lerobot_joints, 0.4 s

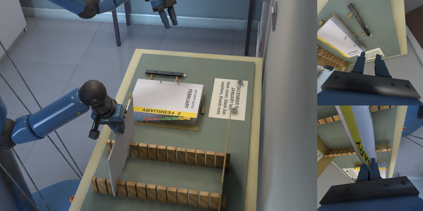R joints -6 -3 123 16 -107 -68, 434 -120 232, 19 29 -94, -97 18 -14, 8. L joints 38 37 66 28 -100 -82, 596 482 244, 30 -36 -88, 76 65 0, 30. Torso joints 833. Base. Camera 651 -1073 1214, -6 73 -68, 100 3 -6
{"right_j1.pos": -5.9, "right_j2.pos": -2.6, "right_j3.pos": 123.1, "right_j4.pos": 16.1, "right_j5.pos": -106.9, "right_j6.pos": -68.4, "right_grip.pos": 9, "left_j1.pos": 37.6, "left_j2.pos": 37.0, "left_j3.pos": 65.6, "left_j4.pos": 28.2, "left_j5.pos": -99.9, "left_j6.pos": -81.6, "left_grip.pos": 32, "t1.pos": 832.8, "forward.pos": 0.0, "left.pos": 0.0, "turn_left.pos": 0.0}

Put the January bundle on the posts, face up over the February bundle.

{"right_j1.pos": -9.1, "right_j2.pos": 3.8, "right_j3.pos": 128.0, "right_j4.pos": 26.5, "right_j5.pos": -111.4, "right_j6.pos": -52.1, "right_grip.pos": 0, "left_j1.pos": 37.6, "left_j2.pos": 37.0, "left_j3.pos": 65.6, "left_j4.pos": 28.2, "left_j5.pos": -99.8, "left_j6.pos": -81.6, "left_grip.pos": 32, "t1.pos": 832.9, "forward.pos": 0.0, "left.pos": -0.1, "turn_left.pos": 0.0}
